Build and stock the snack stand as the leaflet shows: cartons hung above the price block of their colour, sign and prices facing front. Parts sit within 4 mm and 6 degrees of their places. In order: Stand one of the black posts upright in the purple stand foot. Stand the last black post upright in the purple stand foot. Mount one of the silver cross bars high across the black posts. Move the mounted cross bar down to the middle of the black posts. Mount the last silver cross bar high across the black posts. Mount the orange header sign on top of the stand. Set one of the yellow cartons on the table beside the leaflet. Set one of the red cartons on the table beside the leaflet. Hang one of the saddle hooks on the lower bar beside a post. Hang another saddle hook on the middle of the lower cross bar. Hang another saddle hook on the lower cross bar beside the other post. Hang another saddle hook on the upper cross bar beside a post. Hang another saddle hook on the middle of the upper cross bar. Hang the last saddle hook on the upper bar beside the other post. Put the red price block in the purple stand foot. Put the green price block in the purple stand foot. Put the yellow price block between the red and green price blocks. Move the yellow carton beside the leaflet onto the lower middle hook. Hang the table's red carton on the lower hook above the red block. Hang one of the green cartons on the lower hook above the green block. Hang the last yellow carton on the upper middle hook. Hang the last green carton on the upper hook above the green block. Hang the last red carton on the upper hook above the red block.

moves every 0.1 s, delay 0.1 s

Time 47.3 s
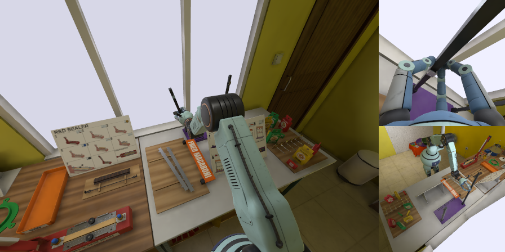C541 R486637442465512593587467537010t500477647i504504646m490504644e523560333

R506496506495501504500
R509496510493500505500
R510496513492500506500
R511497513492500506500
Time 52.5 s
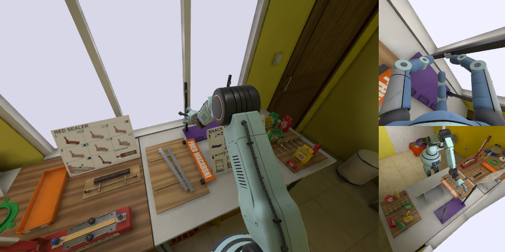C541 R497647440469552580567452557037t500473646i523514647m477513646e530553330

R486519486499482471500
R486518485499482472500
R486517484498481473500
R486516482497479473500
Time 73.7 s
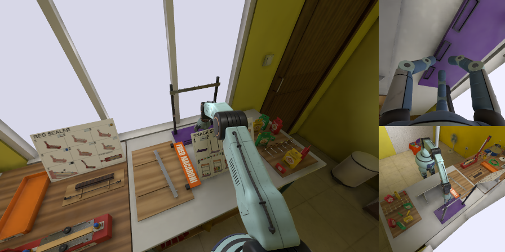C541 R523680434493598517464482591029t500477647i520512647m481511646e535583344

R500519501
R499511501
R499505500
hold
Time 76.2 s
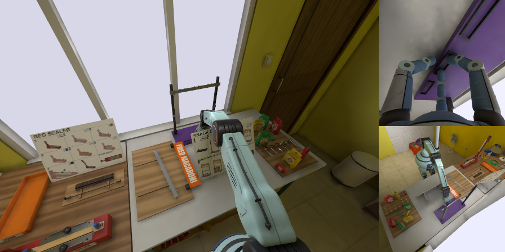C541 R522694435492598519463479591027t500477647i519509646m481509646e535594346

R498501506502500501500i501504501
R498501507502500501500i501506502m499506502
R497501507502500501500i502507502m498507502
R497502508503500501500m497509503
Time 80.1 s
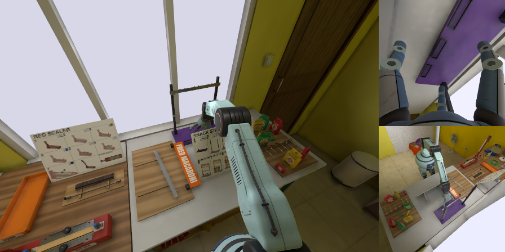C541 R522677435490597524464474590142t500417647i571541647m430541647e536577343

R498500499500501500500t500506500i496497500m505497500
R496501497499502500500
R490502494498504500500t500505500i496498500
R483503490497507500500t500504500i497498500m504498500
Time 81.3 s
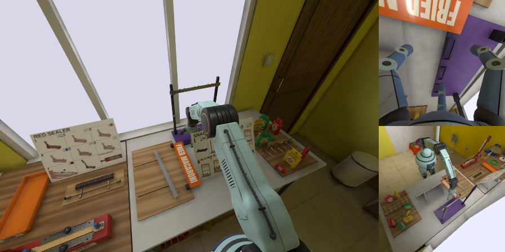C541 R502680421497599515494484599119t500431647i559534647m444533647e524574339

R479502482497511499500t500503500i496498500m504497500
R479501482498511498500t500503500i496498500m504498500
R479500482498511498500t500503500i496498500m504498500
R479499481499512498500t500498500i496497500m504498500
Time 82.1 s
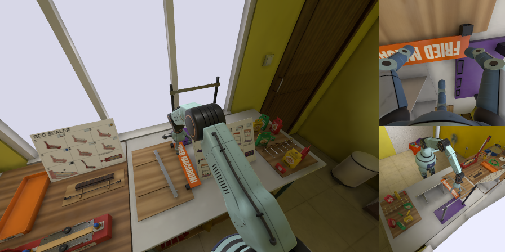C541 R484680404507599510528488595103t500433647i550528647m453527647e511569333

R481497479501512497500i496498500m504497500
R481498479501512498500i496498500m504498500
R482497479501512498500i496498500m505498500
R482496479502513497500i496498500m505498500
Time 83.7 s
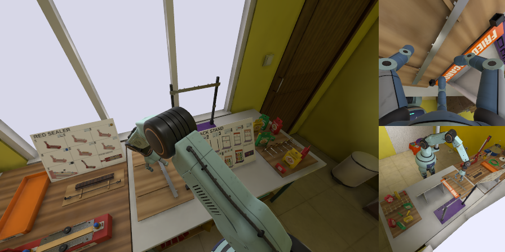C541 R459678366530594518581465548072t500432647i529517635m474516633e488560312

R500526496i496498499m505497500
R501518498i495497500
R501510500500500500500m504497500
Ri495497500m505497500
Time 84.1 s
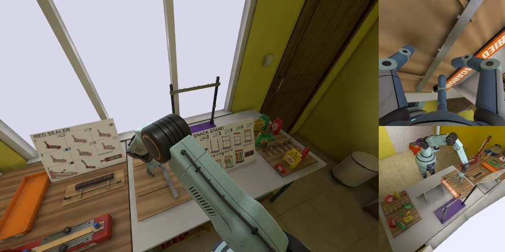C541 R459687364532593518581464546064t500433647i524514633m478513633e485566313

R500501500i495497500m505497500
Ri495497500m505497500
Ri495497500m505497500
Rt500499500i495497500m505497500
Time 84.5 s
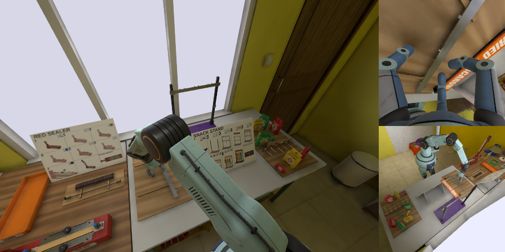C541 R459688365532593518581464546055t500432647i518511633m484509633e484567313

Rt500498500i495497500m505497500
Rt500496500i495497500m505497500
Rt500496500i495497500m505497500
Rt500496499i495497499m505497499
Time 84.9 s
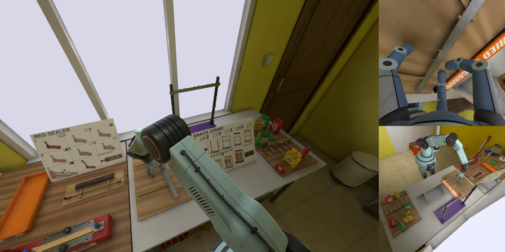C541 R459688365532593518581464546049t500429647i512507633m490506633e484567313

Rt500496499i495497499m505497499
Rt500496500i495497500m505497500
Rt500496500i496497500m503498500
Rt500498501i499500499m501500499
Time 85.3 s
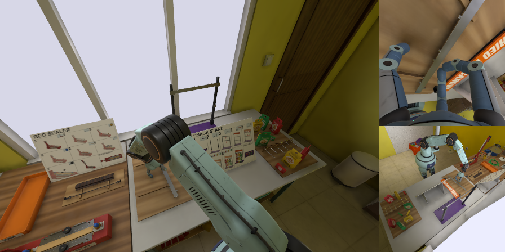C541 R459688365532593518581464546045t500424646i508504633m494503633e484567313

Rt500504502i497499497m504499497
Rt500502500i496498499m502500499
Ri496498500
hold
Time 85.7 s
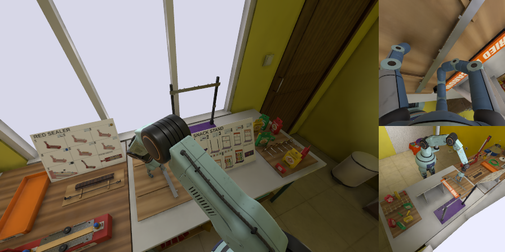C541 R459688365532593518581464546043t500425647i507503633m494502633e484567313

hold
Rm503500499
Rt500501500
Rt500498501i496498497m504499497
Rt500503503i492496494m507497495
Rt500508503i489495491m510496492
Rt500510503i489495491m510496492
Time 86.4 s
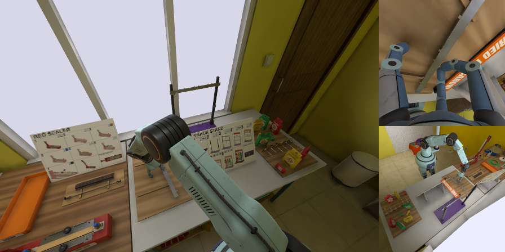C541 R459688365532593518581464546043t500424648i506502634m494501633e484567313

Ri490496492
Ri491497493
Rt500501500i491498493m509499494
Rm508500494
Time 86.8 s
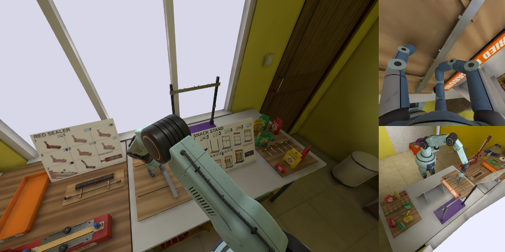C541 R459688365532593518581464546036t500434650i506498631m494497630e484567313

Ri492499494m508500494
hold
Ri493499494m507500495
hold
hold
Ri494499495m506500495
hold
Rm505500496
Ri495499496
hold
hold
Rm505500497
Ri496499496m504500497
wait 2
Rm503500497
Ri496500497
hold
Ri497500498
hold
Rm503500498
hold
Rt500489497i511507505m490508505
hold
Rt500492497
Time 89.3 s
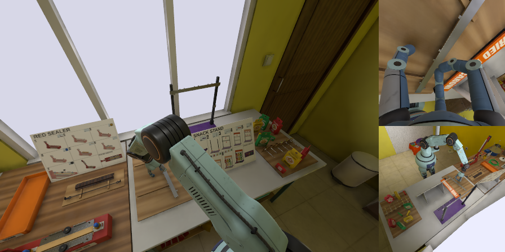C541 R459688365532593518581464546040t500431650i507499629m492498628e484567313

Ri502503501m497503501
Rt500499499i498501500m501501500
Rt500500499i497501500
Rt500502500i497500500m502500501
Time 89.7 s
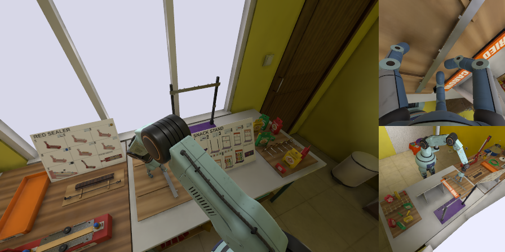C541 R459688365532593518581464546056t500424647i515505633m485505632e484567313

Rt500503500i497500500m503500501
Rt500503500m501501500
Ri501501500m499502500
hold
Ri501501500
Rt500497500m501501499
Rt500500502i496499498m504498498
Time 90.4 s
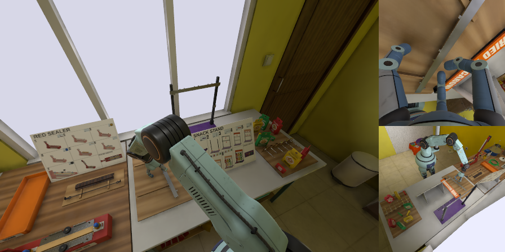C541 R459688365532593518581464546052t500427646i513506633m486507633e484567313

Rt500505502i493497495m507496495
Rt500510503i490495494m509495494
Rt500509502
Ri496498498m504498498
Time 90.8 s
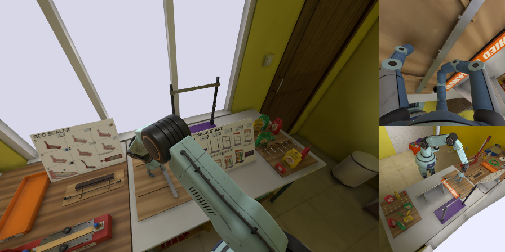C541 R459688365532593518581464546039t500432649i507503629m492504629e484567313

hold
hold
Rm504499498
hold
hold
Ri496500498
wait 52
Rt500495498i496500500m504499500
Rt500499500i504505504m495504504
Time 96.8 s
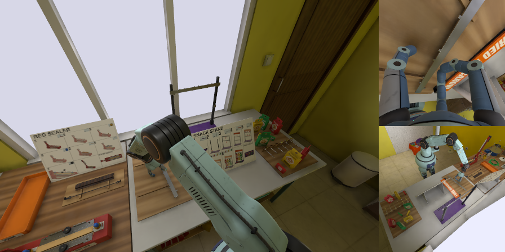C541 R459688365532593518581464546036t500436650i506501629m492503629e484567313

Rt500511502i504505504m495504504
Rt500511502i505504504m495504504
Rt500511502i506503504m495504504
Rt500511501i506503503m494504503
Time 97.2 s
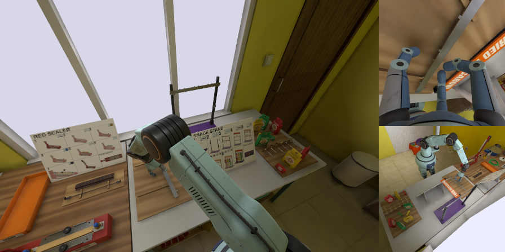C541 R459688365532593518581464546039t500444651i510506634m488507634e484567313

Rt500511501i506504503m494503503
Rt500511500i506504503m494503503
Rt500511500i506504503m494503503
Rt500511499i506504503m494504503
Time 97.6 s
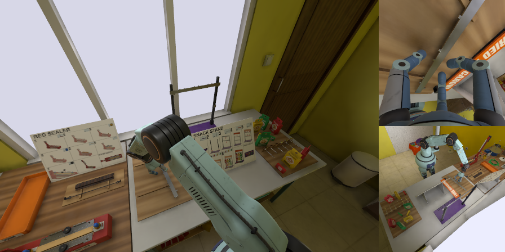C541 R459688365532593518581464546041t500457652i517510638m481511638e484567313

Rt500513498i506504503m494504503
Rt500513497i507504502m494504502
Rt500511498i507503502m493504502
Rt500509498i507503502m493504502
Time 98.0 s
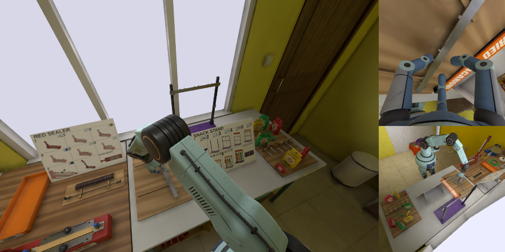C541 R459688365532593518581464546041t500473650i525515641m474515641e484567313

Rt500508499i507504502m493504502
Rt500508499i507504502m493504502
Rt500507498i507504501m493504501
Rt500498498i499500494m502499494
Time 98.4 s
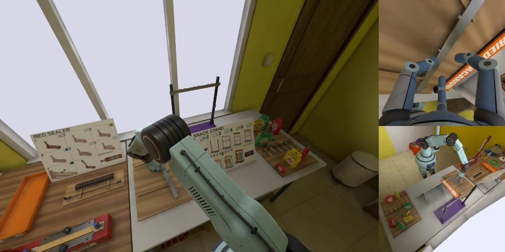C541 R459688365532593518581464546047t500483648i533519643m466520643e484567313

Rt500489493i491495489m510494489
Rt500484487i490494490m511493490
Rt500487487i491495495m510494495
Rt500496492i492495499m508495499
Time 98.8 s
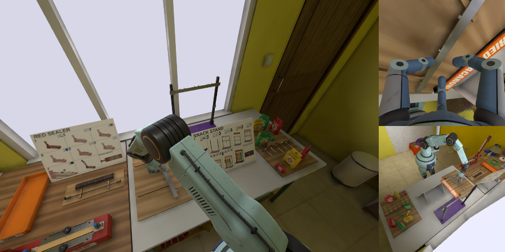C541 R459688365532593518581464546042t500473638i526515633m474515633e484567313

Rt500502497i489494500m511494500
Rt500505499i489494500m511494500
Rt500507499i490494499m510494499
Rt500512499i495497499m505497499
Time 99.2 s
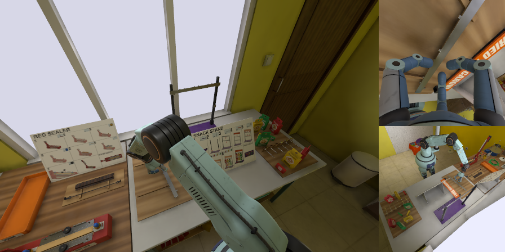C541 R459688365532593518581464546023t500474633i514508633m486508633e484567313

Rt500512500i496498500m504498500
Rt500511500m502499500
Rt500499499i497498498m504498498
Rt500502500i499499500m501499500
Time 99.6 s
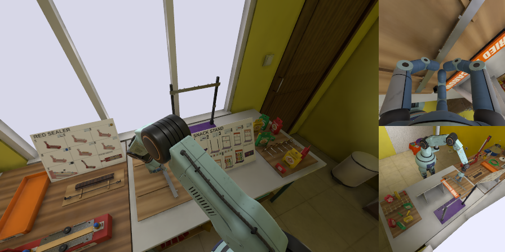C541 R459688365532593518581464546007t500487633i509506633m491506633e484567313

Rt500502499i497498498m503498498
Rt500506498i495497497m505497497
Rt500501500i500501500m500500499
Rt500501501i502501501m498502501
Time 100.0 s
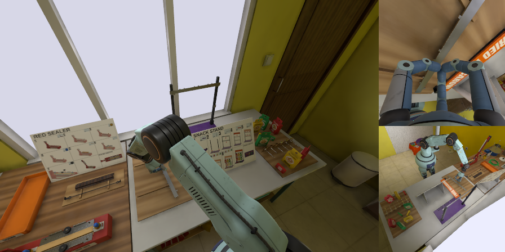C541 R459688365532593518581464546001t500489631i507503631m493503631e484567313

hold
hold
Ri499499501m501499501
Ri506504504m494503504
hold
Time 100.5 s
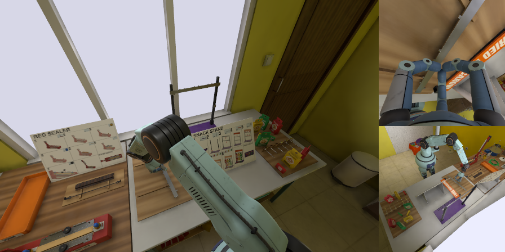C541 R459688365532593518581464546004t500490632i509505633m491505633e484567313

Ri506504504m494503504
Ri506504503m494504503
Ri506504503m494504503
Ri506504503m494504503
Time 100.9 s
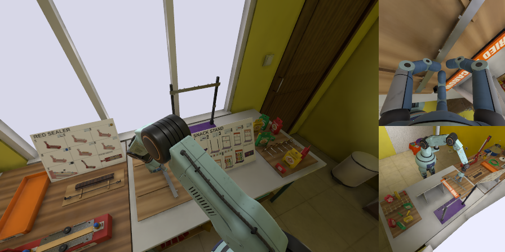C541 R459688365532593518581464546016t500490632i516510637m484509637e484567313

Ri506503503m494504503
Ri507503502m493504502
Ri507503502m493504502
Ri507504502m493504502
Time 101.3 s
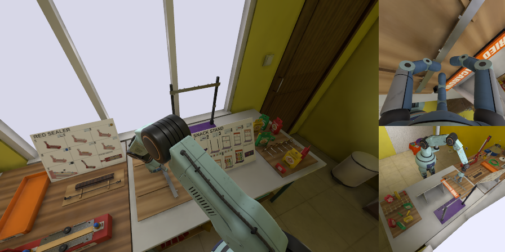C541 R459688365532593518581464546027t500490632i524513640m476514641e484567313

Ri506504502m493504502
Ri507504502m493504502
Ri507504501m493504501
Ri507504501m493504501
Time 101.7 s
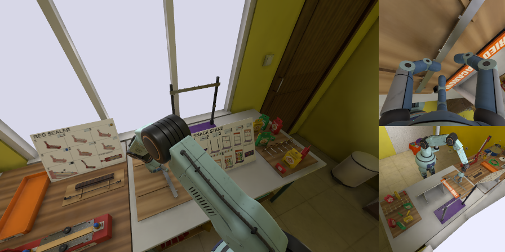C541 R459688365532593518581464546040t500490632i532518643m468519643e484567313

Ri507504501m493504501
Ri507504501m493504501
Ri507504501m493504501
Ri507504500m494503500
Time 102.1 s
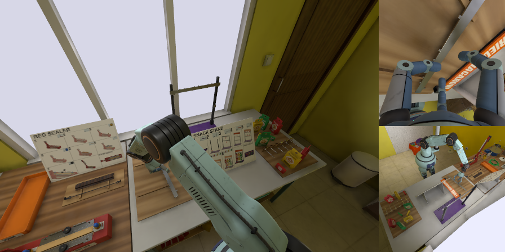C541 R459688365532593518581464546052t500490632i540523644m460523644e484567313

Ri505503500m495503500
Ri504502501m496502501
hold
Ri502501501m498501501
Ri502502501m497501501
Ri502502501m497501501
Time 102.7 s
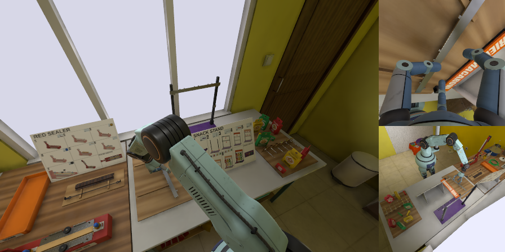C541 R459688365532593518581464546063t500490632i547527645m453527645e484567313

Ri503502501m497501501
Rm497502500
Ri502501500m498501500
Rm499501500
R500503500
R500507501
R500514502
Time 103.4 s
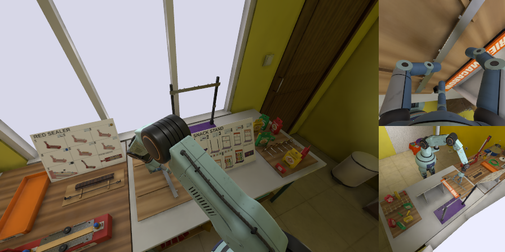C541 R459688365532593517581464546070t500490632i551530646m448530646e484568313

R500519502
R501519501500501500500
R501515501
R500509500
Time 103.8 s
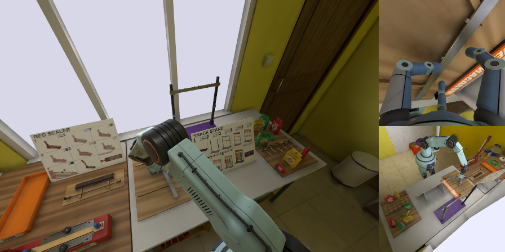C541 R459695365532593517581463546070t500490632i551530646m448530646e483573315

R500504500
R500502500
hold
hold
